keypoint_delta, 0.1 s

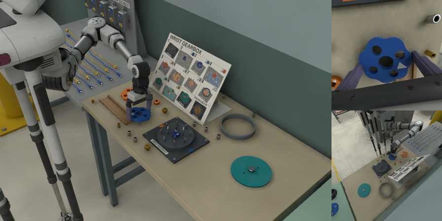R -140 967 1220, -10 99 -8, -70 -13 -70, 108. Base. Camera 998, -1 62 79, 100 2 0

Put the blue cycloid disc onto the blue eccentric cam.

R490470488514487513529516523 B500500500
